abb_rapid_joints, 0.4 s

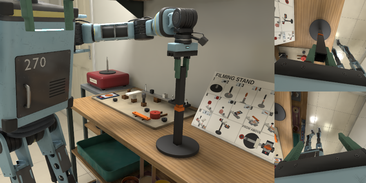R joints 122 44 -74 104 -64 115 -111, 373 -216 494, 0 0 -100, 0 -100 0, 110. L joints 103 32 -83 71 90 -99 9, 561 229 311, -1 0 -100, -51 -86 1, 26. Torso joints 510. Base. Camera 838 -638 498, -46 85 -27, 88 48 0
T_ROB_R: MoveAbsJ [122.1,43.6,-74.0,104.2,-64.3,115.2,-111.3], vmax, fine, tool0;
T_ROB_R: g_MoveTo 110.0;
T_ROB_L: MoveAbsJ [102.7,31.6,-83.2,71.2,90.3,-99.0,9.5], vmax, fine, tool0;
T_ROB_L: g_MoveTo 26.3;
Set_torso [509.6];
Set_base [0.0,0.0,0.0];

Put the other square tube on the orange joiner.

T_ROB_L: MoveAbsJ [101.6,32.0,-83.3,71.9,89.8,-98.1,9.7], vmax, fine, tool0;
T_ROB_L: g_MoveTo 0.4;
Set_base [0.0,-0.1,0.0];
